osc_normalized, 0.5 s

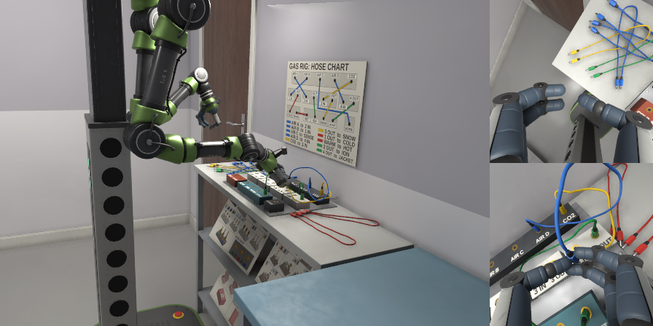R 482 -180 933, 67 -18 -72, -45 -87 -21, 0, tips 0 -8 127, 12 12 132, -12 -2 129. L 355 337 1060, 10 33 -94, 49 -84 -24, 17, tips 0 17 129, 12 -16 131, -12 -16 131. Base. Camera -230 -1314 1334, 41 88 -24, 91 -42 3

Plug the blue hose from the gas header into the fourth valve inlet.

[0.154, -0.057, -0.089, 0.023, -0.032, -0.034, 1.00, 0.000, 0.000, 0.000, 0.000, 0.000, 0.000, 0.000, 0.000, 0.000, 0.000, 0.000, 0.000, 0.000, 0.000, 0.000, 0.74, 0.000, 0.000, 0.000, 0.000, 0.000, 0.000, 0.000, 0.000, 0.000, 0.000, 0.000, 0.000]
